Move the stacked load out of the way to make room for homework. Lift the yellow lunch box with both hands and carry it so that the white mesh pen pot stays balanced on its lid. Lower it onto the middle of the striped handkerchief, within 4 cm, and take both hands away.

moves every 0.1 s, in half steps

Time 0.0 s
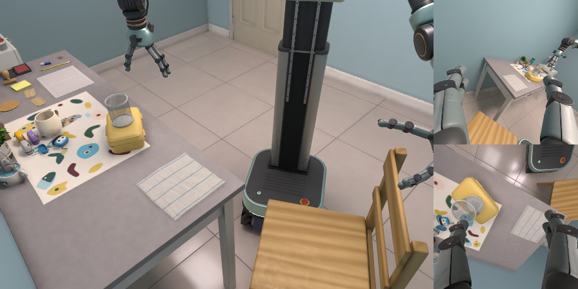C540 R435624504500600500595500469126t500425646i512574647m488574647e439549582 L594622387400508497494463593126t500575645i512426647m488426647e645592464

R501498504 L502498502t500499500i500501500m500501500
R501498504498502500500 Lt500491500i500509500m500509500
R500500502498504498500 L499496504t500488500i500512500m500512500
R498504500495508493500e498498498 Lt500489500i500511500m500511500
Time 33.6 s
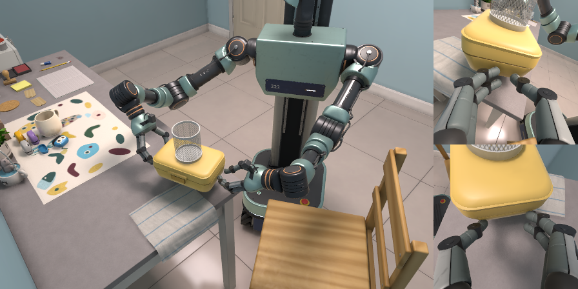C540 R444679456546576454441487421063t500460646i512541646m488539646e448675545 L499681429421538548545482587015t500516646i512482648m488485647e586672468

R512496467 L476494487471498518500i500489504
R512496469498494500500i500495501 L477496487472500516500i500490504
R512496469498494500500i500495501 L477498487472500514500
R512496467i500495501 L476496485472498514500i500490504
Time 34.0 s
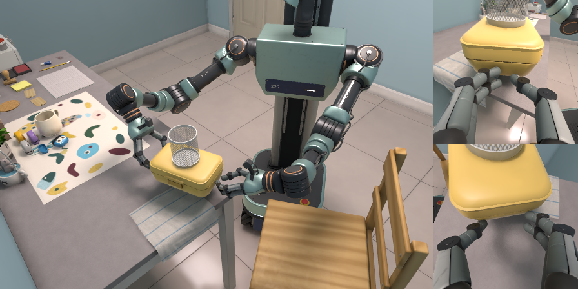C540 R442679451545576453440487421064t500459645i512540647m488539646e451675538 L496681423416538538543503590014t500516646i512483647m488485647e586673468

R512496467498496500500 L476496485472498514500i500490504
R512496467 L478496485470498512500
R513496465 L476498483468498512500i500490504
R513496465498494500500 L476498483468498510500i500491503
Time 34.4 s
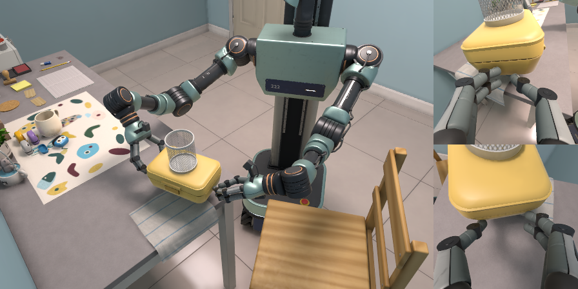C540 R441679445544576453439487422064t500459645i512540647m488539646e453674531 L494682417412538527538525589014t500516646i512484647m488485647e587673468

R513496465 L476498481469498508500
R511498463500496500500 L474496481469498508500i500491503
R509498463 L474496481471496506500
R509500461498496500500 L475498477469494506500
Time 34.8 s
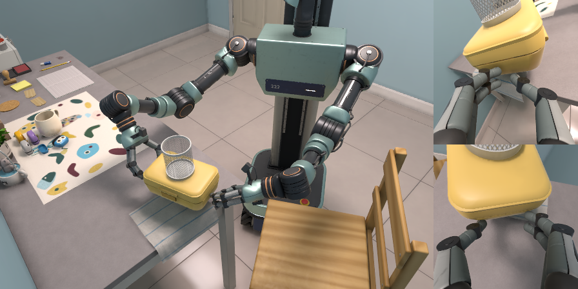C540 R439679439543577453438488422064t500458645i512539647m488539646e455671524 L492683410409539515533544583014t500516646i512485647m488485647e586672468

R509502459498496500500i500496500 L475500475469492504500
R510502457t500497500 L473500474469492502500i500491504
R508504455498496500500 L473502472470492500500
R508508453498498500500 L474506470470490500500
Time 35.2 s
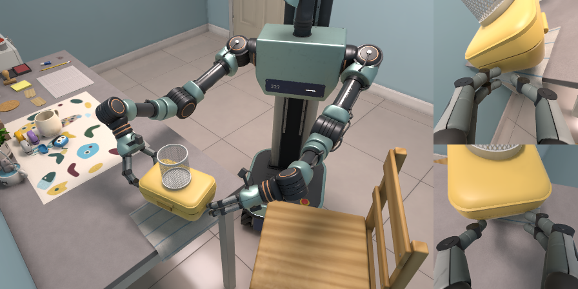C540 R437680431542577452437487423064t500458645i512539647m488539646e458667517 L489685401408540500527561575014t500516646i512484647m488485647e586671468

R508516453 L474512470472488498500i500492504
R508528455498496502500t500498500 L473526472476488499500
R509542461i500497500 L475536479480490497500
R514546474 L479542491486494498500i500494503
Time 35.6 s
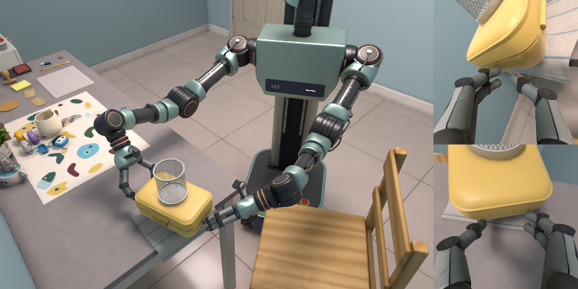C540 R435688424541578452436487424065t500458645i512541646m488539646e461662511 L487692392410540485521572567014t500516646i512483648m488485647e585669468

R516540484 L483534504
R519528492t500499500i500493500 L488524515i500495502
R519518496t500503500i500494500m500498500 L490512515
R519508496500494500500t500509500i500490500m500494500 L492506515500502500500i500495502
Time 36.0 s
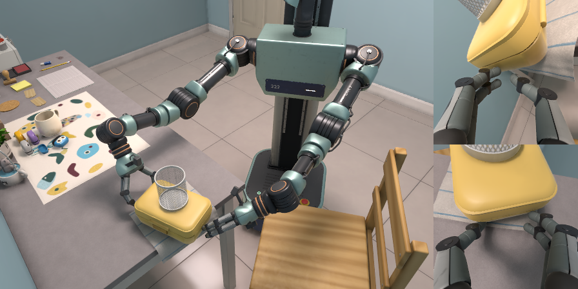C540 R434693423540578452436486425068t500458645i512546646m488539646e462663511 L486697392410540484520573565014t500516646i512484648m488485647e585667467

R519504496t500515498i500485499m500490499 L492502515
R514500500t500515498i500483499m500489499 L496498512
R508498503t500511498i500483499m500493499 L501496508i500496501
R499498506t500505500 L507494505i500497501
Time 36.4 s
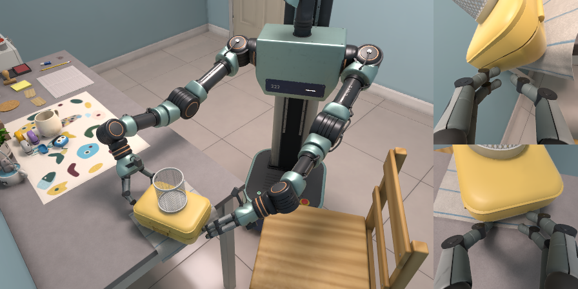C540 R434694423541578452436487424047t500470644i512540646m488528645e462663511 L486698392410540484521573565015t500516646i512483648m488485647e585667467

R492496511i500488500 L516494500i500498501
R486496514m500499500 L525496493i500499500
R482498516t500493501i500502501m500507501 L527498491i500503499
R488498513t500488501i500509501m500512501 L519498494i500504498
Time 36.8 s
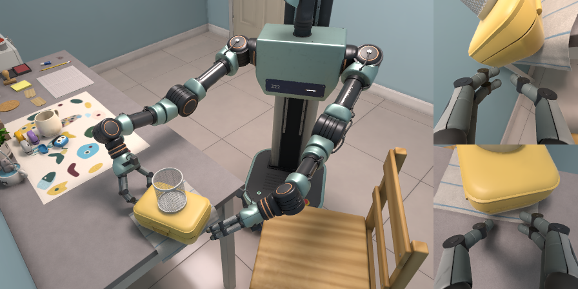C540 R432694425542578453438487423043t500470645i512531646m488528646e460660511 L489698390410540485521573565015t500516646i512482648m488485647e586669466

hold
Ri500506500 Li500503499
hold
Li500501500
hold
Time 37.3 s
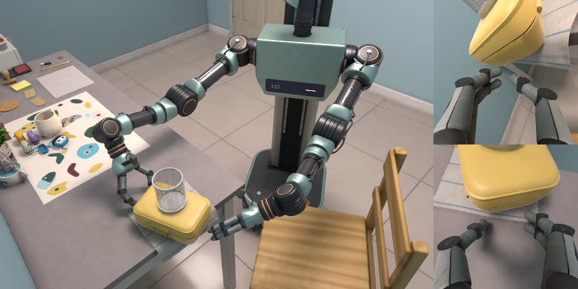C540 R431694425542578453438487423063t500459645i512539647m488539646e460660511 L490698390410540485521573565013t500516646i512486647m488485647e587669466

R502496500
hold
hold
hold
Rt500496500i500504500m500504500 L508494501t500503500i500496500m500496500
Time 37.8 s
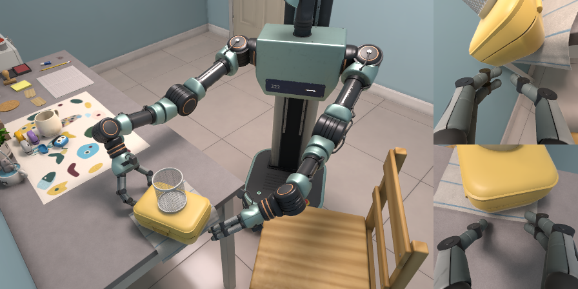C540 R431694425542578453438487423063t500459645i512540647m488539646e460660511 L490698390410540485521573565013t500516646i512485647m488485647e587669466

R505496505500502500500t500487500i500513500m500513500 L512492498t500512500i500488500m500488500
R507496507502504500500t500479500i500520500m500520500 L523488493t500520500i500480500m500480500
R509496509504506503500t500474500i500521500m500526500 L534482486t500525500i500475500m500475500
R511494509505508505500t500479500i500521500m500524500 L547466478t500523500i500476500m500476500
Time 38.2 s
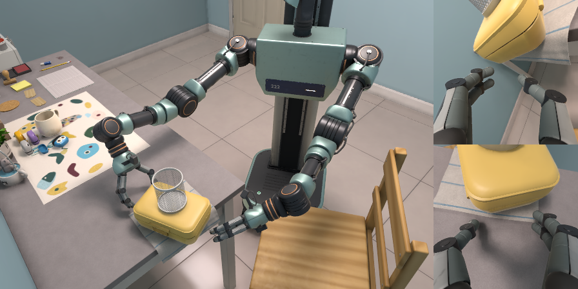C540 R431694426540578453436487424100t500440646i512557647m488558647e460662512 L494696388410540485521573565048t500533646i512469647m488469647e588670465

R515494508507510505500 L558450473t500516499
R517494508509512505500i500510500 L554442475
R517494506511514508500t500495500i500505500 L545446480
R515494506511514508500t500497500 L528456488t500501500
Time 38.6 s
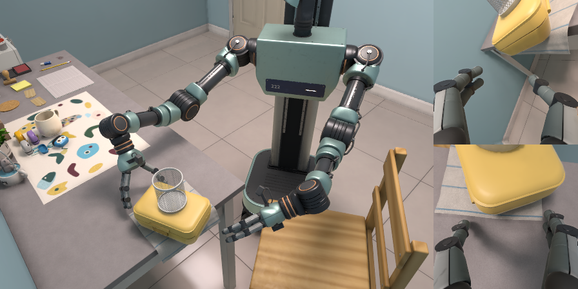C540 R434693427533583455430489429126t500427646i512573647m488574647e462668514 L504686382410540484521573565079t500549645i512453647m488453647e593670462

R517494506509514507500 L517472496
R518494504509514507500 L508484501
R518496504509514507500
R518496504511514506500
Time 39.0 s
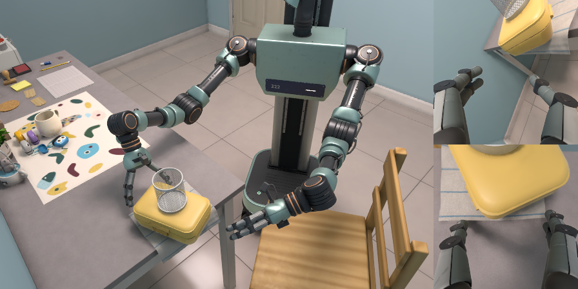C540 R437693428524587458424490436126t500425646i512574647m488574647e464672514 L505682382410540485521573565080t500549645i512452647m488452647e594669461

R518496504511514506500
R518496502509514507500
R518500502509514507500
R518502502509514507500
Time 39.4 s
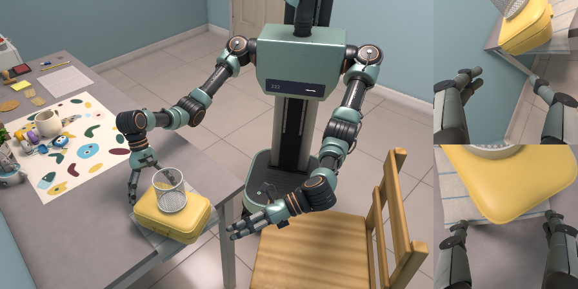C540 R439693428516591462418491443126t500425646i512574647m488574647e467674512 L505683382410540485521573565080t500549645i512452647m488452647e594669461

R520502503509512505500
R518504500507508505500
R514508500506506503500
R510514501
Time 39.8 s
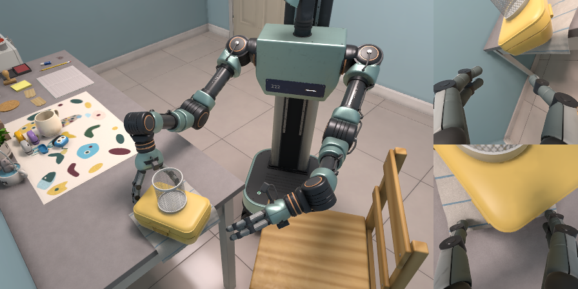C540 R443695428511594466415491448126t500425646i512574647m488574647e470676510 L505683382410540485521573565080t500549645i512452647m488452647e594669462

R504518503
R502518502
R502518500
R502520500
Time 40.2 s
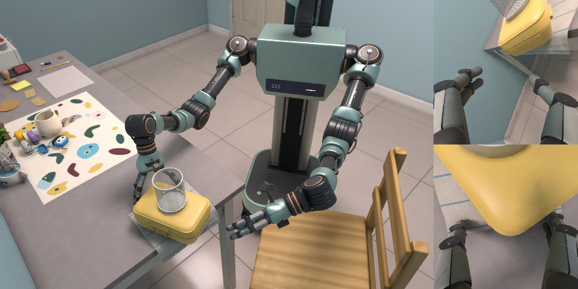C540 R443696428512594467415492448126t500425646i512574647m488574647e470677510 L506682382410540485521573565080t500549645i512452647m488452647e594669461

R502522500
Rt500501500
hold
hold
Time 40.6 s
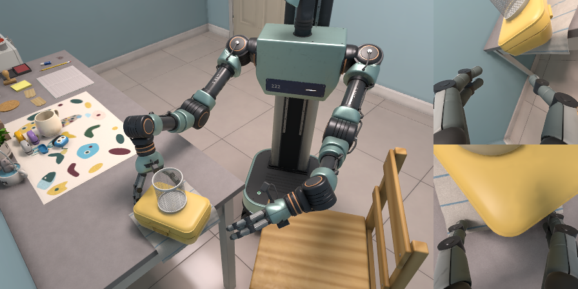C540 R443697428513594467415494448126t500424645i512574647m488574647e470676510 L506682382410540485521573565080t500549645i512452647m488452647e594669461

hold
R504518503t500502501
hold
L500498500
Rt500502501 L498500500
hold
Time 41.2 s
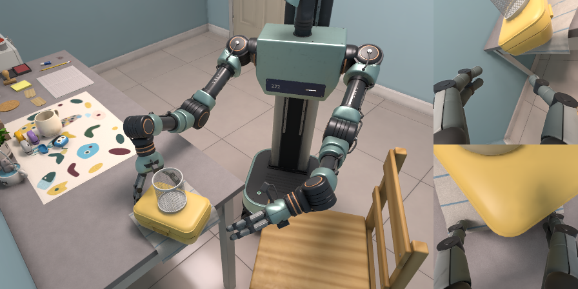C540 R443697428513594468415494448126t500424645i512574647m488574647e470676510 L505683382410540485521573565080t500549645i512452647m488452647e594669461

L500498500
hold
hold
R503518504
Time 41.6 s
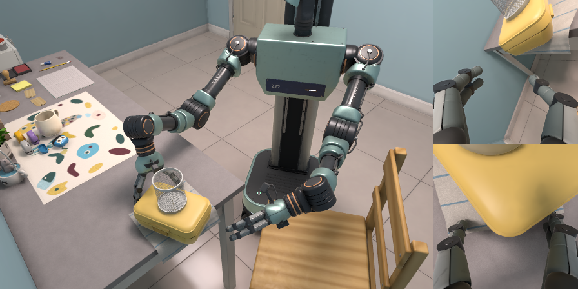C540 R443697428513594468415494448126t500424645i512574647m488574647e470676510 L505683381410540485521573565080t500549645i512452647m488452647e594668461

R503516508t500503502
R502516516
R501516526499502508500
R499518538499502508500
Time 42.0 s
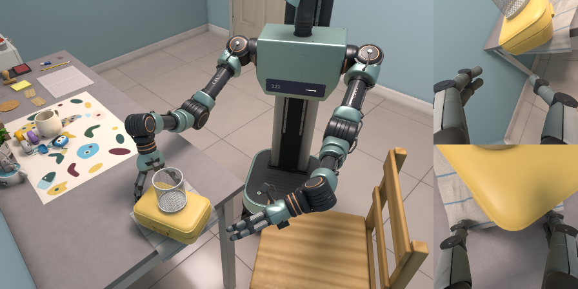C540 R443697431513594467414494450126t500426646i512574647m488574647e470678512 L506683381410540485521573565080t500549645i512452647m488452647e594668461

R499516550499502508500t500501500
R498516562499502508500
R497516570501502508500t500501500
R496516578501502508500t500501500
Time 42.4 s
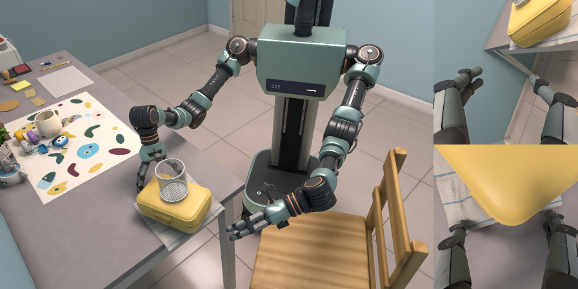C540 R443697443511594467412494453126t500425645i512574647m488574647e466684521 L505683381410540485521573565080t500549645i512452647m488452647e594668461

R498514580501502508500 L502498502
R499514583501502506500
R498514580501502506500t500502501
R498514576501502508500
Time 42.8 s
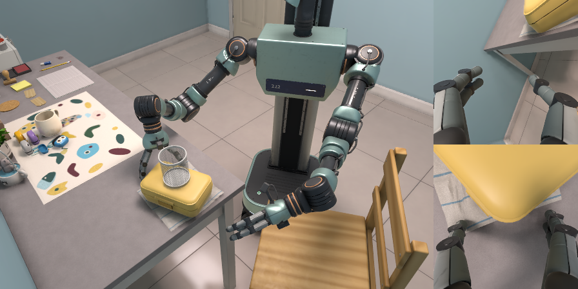C540 R443697456509594468410494457126t500424645i512574647m488574647e458686537 L505683381410540485521573565080t500549645i512452647m488452647e594668461

R499512566499502508500
R501512557
R500512546501500506500t500504502 L500498502
R500512534
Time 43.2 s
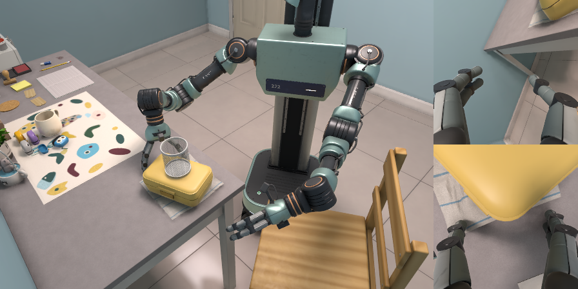C540 R443697467508595468409494460126t500423645i512574647m488574647e452683552 L505682381410540485521573565080t500549645i512452647m488452647e594668461

R499512524499498508500
R500510516t500505502
hold
hold
Rt500505503
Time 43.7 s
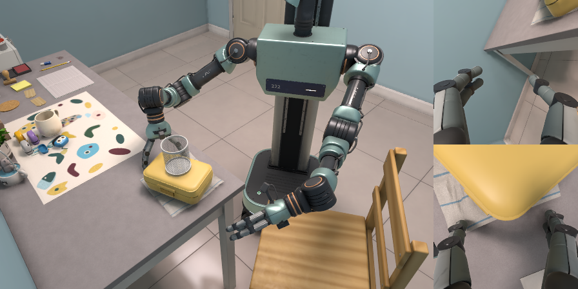C540 R443697469508595468408494460126t500424645i512574647m488574647e450681556 L505682381410540485521573565080t500549645i512452647m488452647e594668461

hold
Rt500506503
Rt500505502
hold
R497514504
hold
Rt500506502
hold
Rt500506502
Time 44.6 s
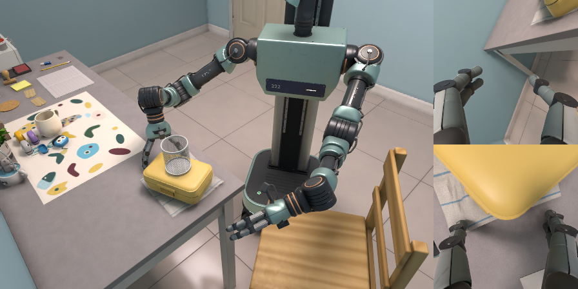C540 R443697469508595468409494460126t500424645i512574647m488574647e450681556 L505682381410540485521573565080t500549645i512452647m488452647e594668461

Rt500507502
Rt500507502
hold
Lt500501500i500499500m500499500
R499508504t500508503 Lt500509500i500490500m500490500
R499506504 Lt500515501i500482500m500482500
R497496508t500508503 Lt500525500i500475500m500475500
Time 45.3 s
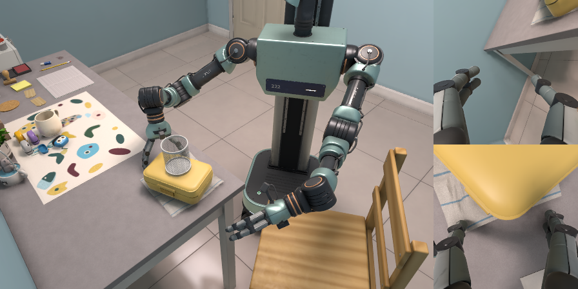C540 R443697470508595469409494460126t500424645i512574647m488574647e450681556 L505683381410540485521573565095t500556646i512444647m488444647e594668461

R493486509t500508503 Lt500519500i500482499m500482499
R482468514 Lt500510499i500490499m500490499
R471452518 Lt500503499
R459444523t500496499
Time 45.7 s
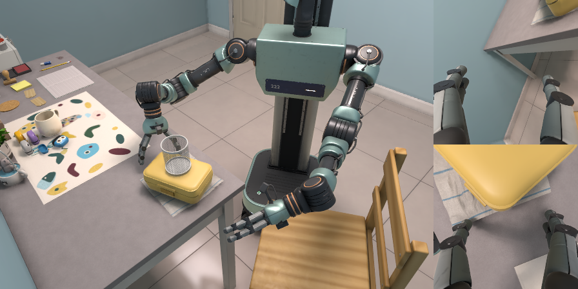C540 R439692472505595468409491459126t500431647i512574647m488574647e447677558 L505683381410540485521573565126t500574646i512426647m488426647e594668461

R447444523t500494498 L504498503
R438448524500500500500t500494498
R436454526
R440460524
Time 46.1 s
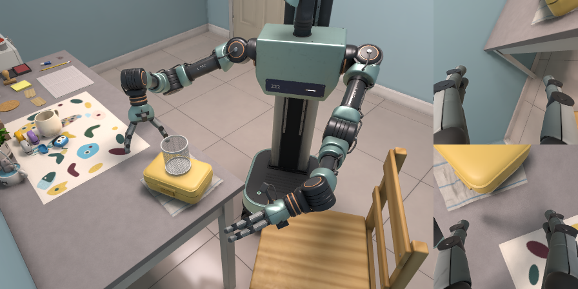C540 R427682477505595468409491459126t500426646i512574647m488574647e442667561 L505683381410540485521573565126t500575645i512426646m488426647e594668461

R449466522
R462476515
R477484509
R489490507
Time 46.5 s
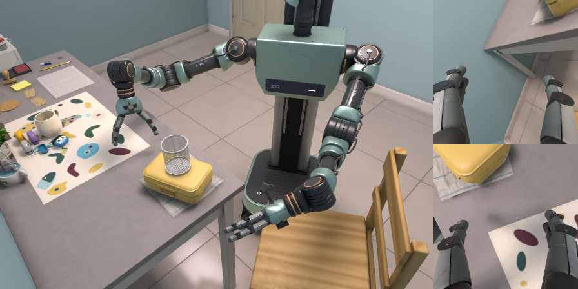C540 R418676480506595468409491459126t500425646i512574647m488574647e441663560 L505683381410540485521573565126t500575645i512426646m488426647e594668461

R497496504
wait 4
L504498503
hold
hold
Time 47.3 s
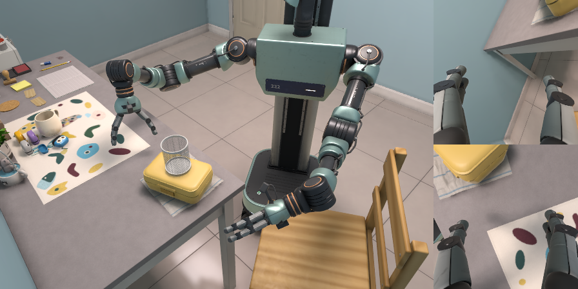C540 R417676480505595468409491459126t500425646i512574647m488574647e441663560 L505683381410540485521573565126t500575645i512426646m488426647e594668461

hold
hold
L504496503
hold
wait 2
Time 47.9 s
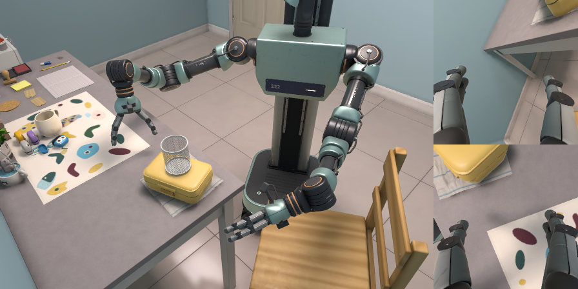C540 R417676480505595468409491459126t500425646i512574647m488574647e441663560 L505682381410540485521573565126t500575645i512426646m488426647e594669461

hold
hold
hold
hold
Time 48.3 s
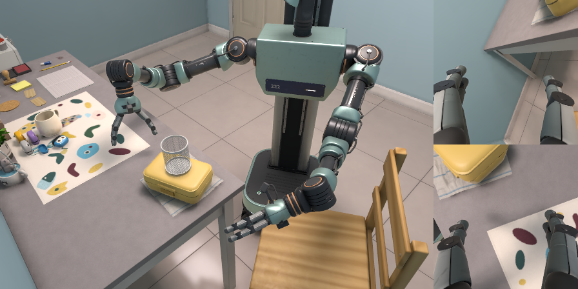C540 R417676480505595468409491459126t500425646i512574647m488574647e441663560 L505683381410540485521573565126t500575645i512426646m488426647e594669461

hold
hold
hold
hold
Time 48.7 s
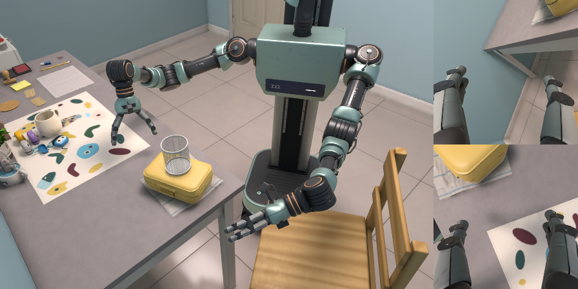C540 R417676480505595468409491459126t500425646i512574647m488574647e441663560 L505683381410540485521573565126t500575645i512426646m488426647e594669461

done
